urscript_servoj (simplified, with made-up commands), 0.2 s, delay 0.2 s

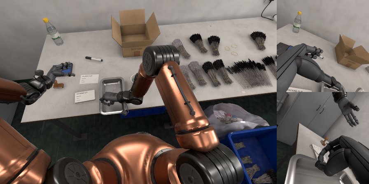R joints -13 79 -7 102 -61 -55 9, 414 142 79, 0 54 -84, 41 77 49, 0, tips 15 32 90, 16 42 91, 5 38 53, -8 36 46. L joints 31 41 -6 108 103 53 -77, 533 268 263, 33 -90 -30, -91 -38 16, 81, tips 13 10 103, 18 -89 104, 3 -89 105, -11 -90 102. Torso joints 177. Camera 47 -8 809, 50 -6 -87, -13 -99 0
right: servoj([-0.2229, 1.3854, -0.1224, 1.7809, -1.0678, -0.9640, 0.1631])
right: rq_move(255)
right: set_thumb([0.015, 0.032, 0.090])
right: set_index([0.016, 0.042, 0.091])
right: set_middle([0.005, 0.038, 0.053])
right: set_ring([-0.008, 0.036, 0.046])
left: servoj([0.5410, 0.7150, -0.1022, 1.8905, 1.7911, 0.9166, -1.3389])
left: rq_move(0)
left: set_thumb([0.013, 0.010, 0.103])
left: set_index([0.018, -0.089, 0.104])
left: set_middle([0.003, -0.089, 0.105])
left: set_ring([-0.011, -0.090, 0.102])
set_torso([0.177])

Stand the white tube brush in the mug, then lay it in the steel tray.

right: servoj([-0.1964, 1.4955, -0.1442, 1.6561, -1.1300, -0.9762, 0.1445])
right: set_thumb([0.015, 0.036, 0.088])
right: set_index([0.017, 0.038, 0.089])
right: set_middle([0.005, 0.038, 0.052])
